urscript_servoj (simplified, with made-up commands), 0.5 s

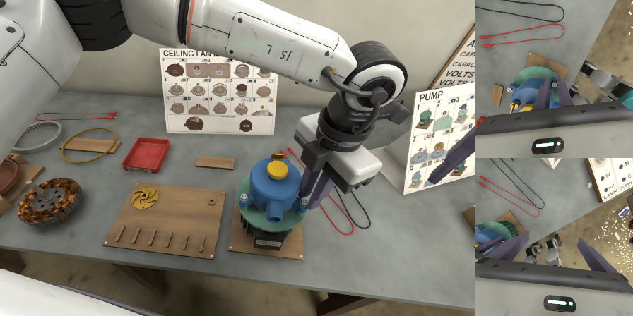R joints 107 62 -81 115 -72 108 -94, 380 -280 308, 0 0 -100, -50 -86 0, 128. L joints 111 0 -110 87 -67 73 29, 408 -61 184, 0 0 -100, -78 -63 0, 18. Torso joints 374. Base. Head 15 48. Camera 146 21 561, 65 17 -74, 26 -97 0
right: servoj([1.8671, 1.0783, -1.4189, 1.9986, -1.2607, 1.8819, -1.6353])
right: rq_move(0)
left: servoj([1.9434, -0.0049, -1.9132, 1.5250, -1.1637, 1.2689, 0.5072])
left: rq_move(219)
set_torso([0.374])
set_base([0.000, 0.000, 0.0000])
set_head([0.2637, 0.8356])

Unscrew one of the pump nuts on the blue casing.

right: servoj([1.8687, 1.0774, -1.4180, 1.9967, -1.2591, 1.8840, -1.6355])
left: servoj([1.8848, 0.0143, -1.8347, 1.5506, -1.2421, 1.3315, -0.3736])
set_torso([0.373])
set_base([0.000, 0.000, -0.0001])
set_head([0.2662, 0.8347])
